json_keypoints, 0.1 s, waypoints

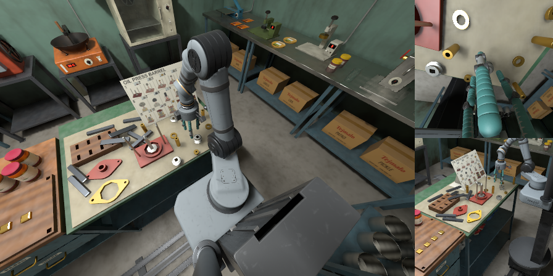R 450 -62 102, 0 1 -100, 87 -49 0, 68. Base. Camera -1 129 746, 46 -31 -83, -56 -83 0
{"arm": {"points": [449.7, -63.2, 222.1, 411.5, -40.7, 102.2, 488.3, -83.8, 102.0]}, "base": [0.0, 0.0, 0.000]}

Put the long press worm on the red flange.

{"arm": {"points": [453.9, -69.7, 211.6, 415.5, -47.9, 91.7, 492.3, -91.0, 91.6]}}
